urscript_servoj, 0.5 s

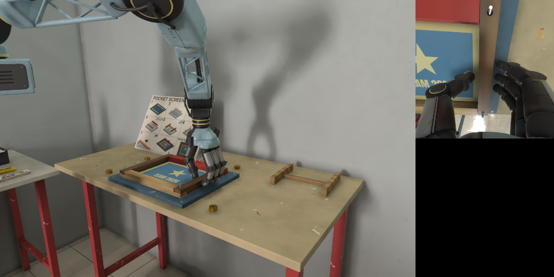R joints 52 84 56 108 85 -57 -55, 642 -77 47, -1 -1 -100, 36 -93 0, 43, tips 0 -34 176, 30 32 178, 0 32 178, -30 31 178. Torso joints 775. Camera 168 -948 433, 48 84 -25, 86 -50 -2
servoj([0.9016, 1.4670, 0.9831, 1.8913, 1.4815, -0.9906, -0.9589])
rq_move(184)
set_thumb([0.000, -0.034, 0.176])
set_index([0.030, 0.032, 0.178])
set_middle([0.000, 0.032, 0.178])
set_ring([-0.030, 0.031, 0.178])
set_torso([0.775])

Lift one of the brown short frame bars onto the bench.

servoj([0.8999, 1.4714, 0.9793, 1.8876, 1.4771, -0.9875, -0.9577])
rq_move(199)
set_thumb([0.000, -0.027, 0.176])
set_index([0.030, 0.026, 0.178])
set_middle([0.000, 0.026, 0.178])
set_ring([-0.030, 0.024, 0.178])
